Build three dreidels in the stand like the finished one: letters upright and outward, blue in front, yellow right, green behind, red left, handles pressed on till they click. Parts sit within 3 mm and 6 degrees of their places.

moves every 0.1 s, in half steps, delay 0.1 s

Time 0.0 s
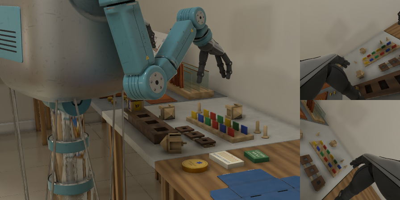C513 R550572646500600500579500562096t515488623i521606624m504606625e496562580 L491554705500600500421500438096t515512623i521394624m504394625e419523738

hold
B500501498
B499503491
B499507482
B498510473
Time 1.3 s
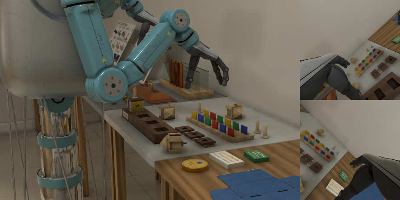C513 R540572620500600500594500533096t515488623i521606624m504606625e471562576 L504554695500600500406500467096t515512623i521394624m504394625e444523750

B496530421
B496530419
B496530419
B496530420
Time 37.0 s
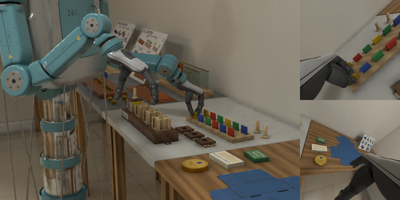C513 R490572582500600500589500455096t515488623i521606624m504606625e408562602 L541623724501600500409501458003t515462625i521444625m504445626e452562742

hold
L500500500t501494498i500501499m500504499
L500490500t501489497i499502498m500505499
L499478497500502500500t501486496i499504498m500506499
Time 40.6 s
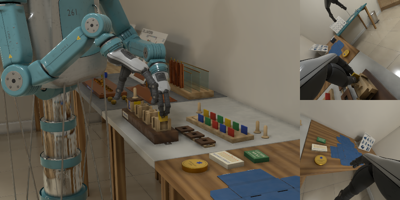C513 R490572582500600500589500455096t515488623i521606624m504606625e408562602 L509606669505600499475502597000t515461624i521445625m504446625e475552759

hold
Lt499495498i500503499m500503498
L500500500500502500500t500501500i500501500m500501500
Li500499500m500499500
L501500498t500501500i500498500m500498500
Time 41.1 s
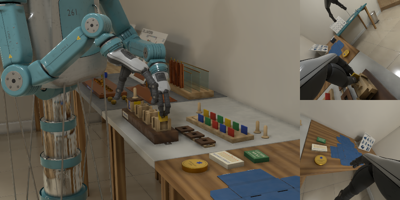C513 R490572582500600500589500455096t515488623i521606624m504606625e408562602 L509606670505600499476502597002t515462624i521444625m504446625e475551760

L501502498t500501500i500497500m500497500
L502498496t500503500i500497500m500497500
L502482496t500506500i500494500m500494500
L505468498500496500500i500496500
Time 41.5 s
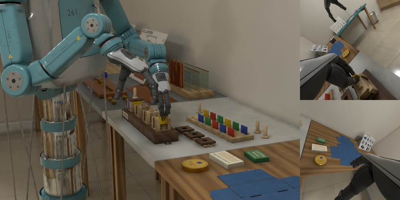C513 R490572582500600500589500455096t515488623i521606624m504606625e408562602 L509606669505600499476502597006t515464625i521442625m504443625e475552759

L520466506500484500500i500498500
L538476513500470500500t500501500
L563498526499448502500
L589516537499428502500
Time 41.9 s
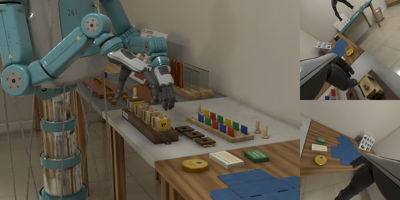C513 R490572582500600500589500455096t515488623i521606624m504606625e408562602 L513600670505600500465502594016t515469625i521438625m504438625e475552759

L609528547501410503500
L619534552499400502500
L623536554499396502500
L625534555500398500500
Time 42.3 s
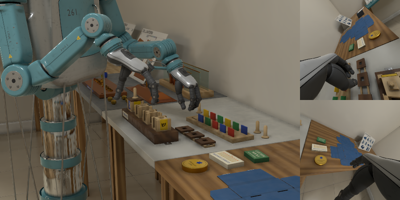C513 R490572582500600500589500455096t515488623i521606624m504606625e408562602 L535605679502600501418501557015t515468625i521438625m504438625e468558749

L621532553500400500500e533512396
L612532548498406499500e568492420
L594526539499420497500e577478445
L574518531499440497500e570474459
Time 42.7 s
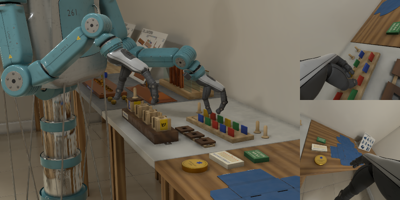C513 R490572582500600500589500455096t515488623i521606624m504606625e408562602 L559613690499600500401499489015t515468625i521438625m504438625e475560730

L545518518501462498500e547480474
L522518509501482498500e529486488
L509512505501494498500e511494497
Le503498499
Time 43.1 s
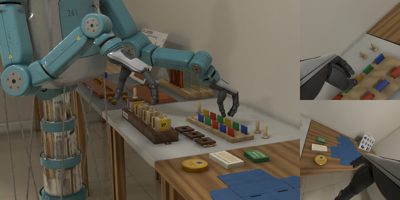C513 R490572582500600500589500455096t515488623i521606624m504606625e408562602 L570617695500600500409500459015t515468625i521438625m504438625e486556724

hold
L498500499500500500500
hold
L500508500t500494500i500504500m500505500
L500520500
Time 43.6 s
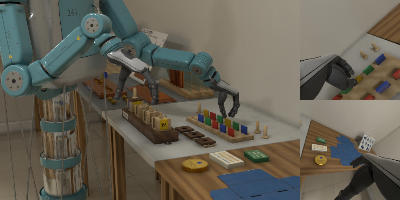C513 R490572582500600500589500455096t515488623i521606624m504606625e408562602 L570617695500600500409500458015t515468625i521438625m504438625e486556724

L499526497t500494500i500504500m500505500
L499524497t500494500i500505500m500506500
L500516500t500495500m500505500
Li500505500m500501500
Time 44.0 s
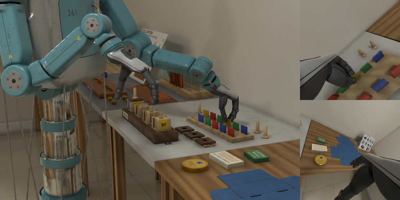C513 R490572582500600500589500455096t515488623i521606624m504606625e408562602 L570622695500600500409500458004t515462625i521443625m504444626e487556722

Lt500495499i500501500m501502499
Lt501491497i500503498m501503498
Lt501488495i500505497m501505497
Lt501487495i500507497
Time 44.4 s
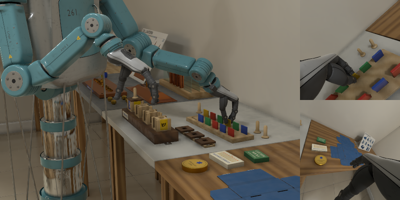C513 R490572582500600500589500455096t515488623i521606624m504606625e408562602 L570623695500600500409500458002t515461625i521444626m504445626e487556722

L500494500t501488496
L500480500m500505498
L488456501500508500500
L469430500500522500500
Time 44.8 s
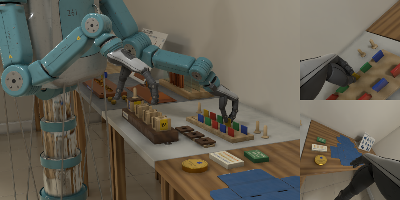C513 R490572582500600500589500455096t515488623i521606624m504606625e408562602 L570621695500600500409500458000t515460625i522445625m504445625e487556723

L440416499500540500500
L411416497500560500500e446506610
L387434496501578498500e443490633
L369462496501590498500
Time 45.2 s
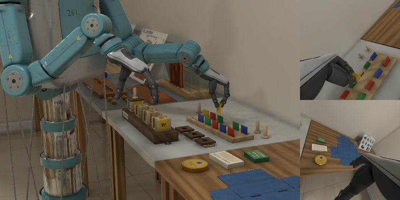C513 R490572582500600500589500455096t515488623i521606624m504606625e408562602 L559605695501600500401501484000t516460625i522444625m504445626e477558738

L361484494500596500500
L360498493499598502500
L361504494497596501500
L365506496497594501500
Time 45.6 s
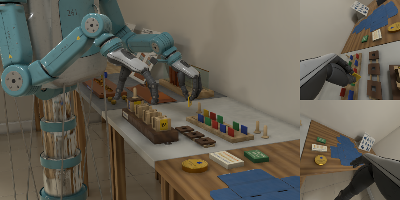C513 R490572582500600500589500455096t515488623i521606624m504606625e408562602 L531599694503600500413503549000t516460625i522444625m504445626e468549766

L380506497497584501500
L402506499497568501500
L431506498497546501500
L460512500499528502500
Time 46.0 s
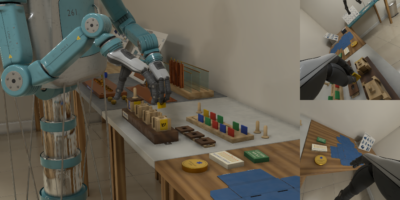C513 R490572582500600500589500455096t515488623i521606624m504606625e408562602 L506600693503600497456504589000t516460625i522444625m504445626e471534782

L482512500499514502500
hold
hold
hold
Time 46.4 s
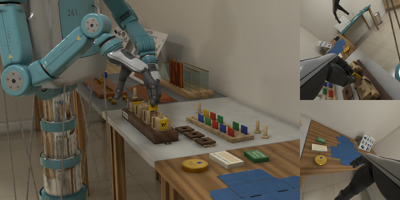C513 R490572582500600500589500455096t515488623i521606624m504606625e408562602 L501602693502600496468505595000t516460625i522444625m504445626e474531783

L499502502502502501500
L500504504504508502500
L502506505504508502500
L501508503
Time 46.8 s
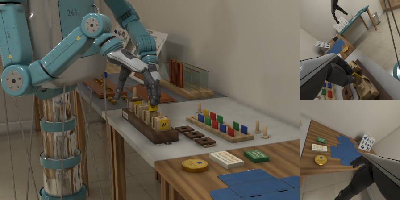C513 R490572582500600500589500455096t515488623i521606624m504606625e408562602 L501603693501600497471503596000t516460625i522444625m504445626e475531783

L500508500
L500508500
L500508500
L500508500
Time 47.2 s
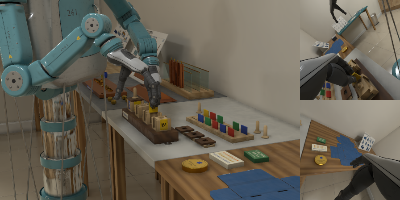C513 R490572582500600500589500455096t515488623i521606624m504606625e408562602 L501604693501600497471503596000t516460625i522444625m504445626e476531782

L500508500
L500508500
L500506500
L500504500
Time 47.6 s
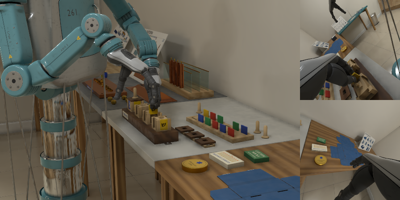C513 R490572582500600500589500455096t515488623i521606624m504606625e408562602 L501606693501600497471503596000t516460625i522444625m504445626e475532782

hold
hold
hold
L500500500500502500500t501494498i499503499m500503499
Lt499500500i500501500m500501500
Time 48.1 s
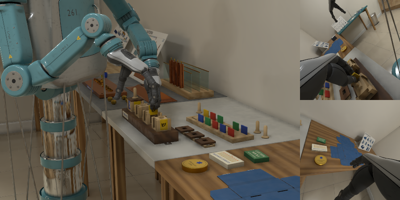C513 R490572582500600500589500455096t515488623i521606624m504606625e408562602 L501606693501600497472503596000t516460625i522444625m504445626e475532782

L501500498500502500500t500501500i500499500m500499500
Lt500501500i500498500m500498500
Lt500502500i500497500m500497500
L501498498t500502500i500497500m500497500
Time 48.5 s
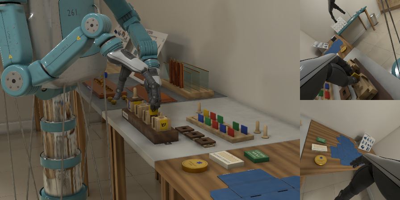C513 R490572582500600500589500455096t515488623i521606624m504606625e408562602 L501606693501600497473503596004t516462625i522443625m504443626e476532782

L502484496t500507500i500494500m500494500
L505470498500496500500i500496500m500496500
L518466509500484500500t500504499i500498500
L532476521500470500500
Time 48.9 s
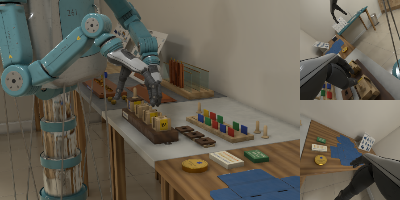C513 R490572582500600500589500455096t515488623i521606624m504606625e408562602 L502602693501600497470503595015t515468625i522437625m504438626e477531782

L555496537500450500500m500500499
L575516552502430501500
L592528565502412501500
L603534575502402501500
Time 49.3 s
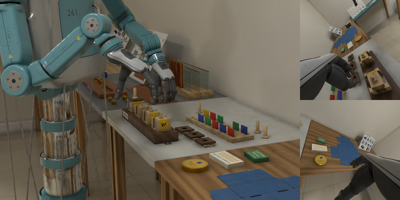C513 R490572582500600500589500455096t515488623i521606624m504606625e408562602 L515602702501600498435502576015t515468624i522438625m504438625e470532784

L608536580502398501500
L610536579503398499500e468580418
L607534577503400499500e495574408
L599532571502406501500e518562404
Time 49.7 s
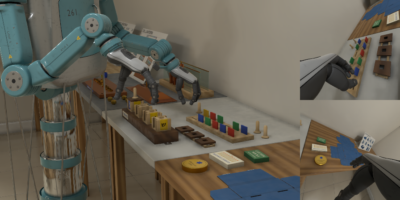C513 R490572582500600500589500455096t515488623i521606624m504606625e408562602 L537610718500600499401500513015t515468624i522438625m504438625e459547772

L579526556502422501500
L560520542503442499500
L538520526503464499500
L519520512501482498500
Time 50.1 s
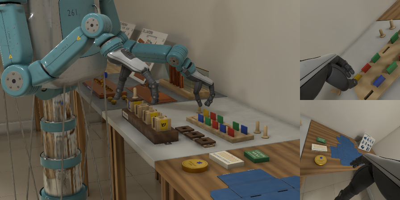C513 R490572582500600500589500455096t515488623i521606624m504606625e408562602 L552615730499600500407499463015t515468624i522438625m504438625e464557755

L507512504
L503504499
L501500498500500500500
hold
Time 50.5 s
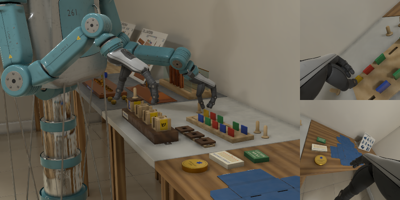C513 R490572582500600500589500455096t515488623i521606624m504606625e408562602 L554617730500600500409500459015t515468624i522438625m504438625e466558752

hold
L500512500t500496500i499505500m500504500
L500526500
L501528498i500505500m500504500
L501522498t500496500i500506500m500504500
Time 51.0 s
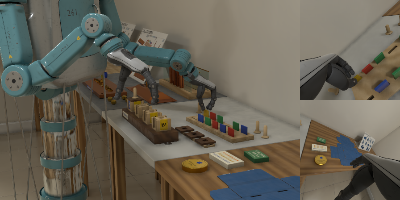C513 R490572582500600500589500455096t515488623i521606624m504606625e408562602 L554620730500600500409500459010t516466624i521441626m504441625e466558751

L500512500i500505500m500504500
Lt499496500i500506500m500504500
Lt499501500i500501499m500505500
Lt500499500i500503499m500501500
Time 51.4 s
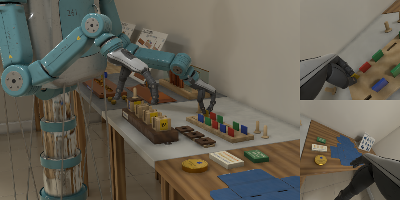C513 R490572582500600500589500455096t515488623i521606624m504606625e408562602 L554623730500600500409500459003t515463624i521446626m504445625e466558750

Lt501495498i500505498
L500498500t501489497i499507498m500500499
L500490500t501488496i499508497m500502498
L496476500500502500500
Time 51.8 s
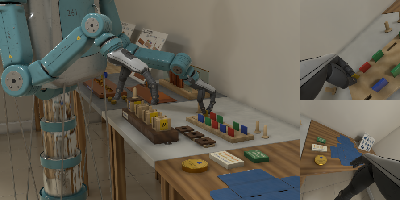C513 R490572582500600500589500455096t515488623i521606624m504606625e408562602 L554623730500600500409500459002t515463624i521447626m504446625e466558750

L484454496500514500500m500503499
L465432493501528498500
L439416487501546498500e459460589
L417412482500564500500
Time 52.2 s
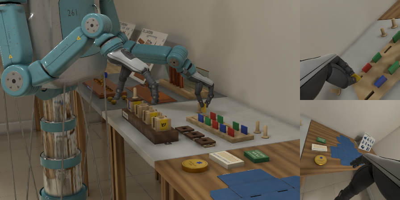C513 R490572582500600500589500455096t515488623i521606624m504606625e408562602 L550613730501600500405501468001t515462624i521447626m504445625e462557756

L393426477500582500500
L378448471500596500500
L372472468498600499500
L372492468497600501500
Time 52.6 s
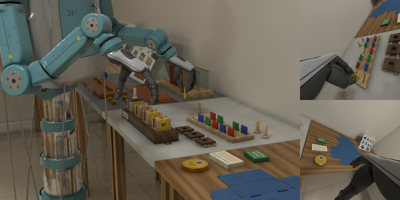C513 R490572582500600500590500455096t515488623i521606624m504606625e408562602 L530598725502600501403502523001t515462624i521447626m504446625e453539781

L376502470497598501500e550372568
L383506474496592500500e577386544
L403512479497576501500
L427518485497558501500
